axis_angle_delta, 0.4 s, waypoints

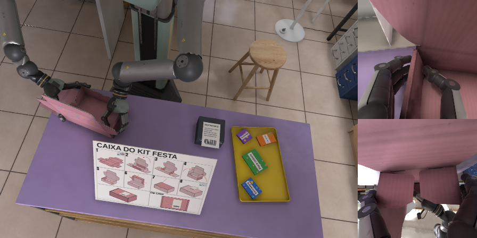R 533 -50 864, -1 84 -54, -100 -1 0, 126, tips 0 -93 133, 23 91 135, 0 93 135, -23 93 134. L 572 157 864, 75 14 -65, 13 -99 -6, 21, tips 0 20 145, 23 -18 146, 0 -19 146, -23 -19 147. Base. Camera 906 506 1899, -44 -10 -89, -41 91 10

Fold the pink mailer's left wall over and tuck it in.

right position: 0.1 0.3 -0.1; rotation: 0.06 -0.96 -0.29 0.1; thumb: 0.0 -0.1 -0.1; index: 0.0 -0.7 0.5; middle: 0.0 -0.6 0.4; ring: 0.0 0.1 0.0
left position: 0.0 0.0 -0.5; rotation: -0.18 0.50 0.85 0.1; gripper: 1.8; thumb: 0.0 -0.1 0.0; index: 0.0 0.1 0.0; middle: 0.0 0.2 0.0; ring: 0.0 0.2 -0.1
base: 0.0 0.0 0.0
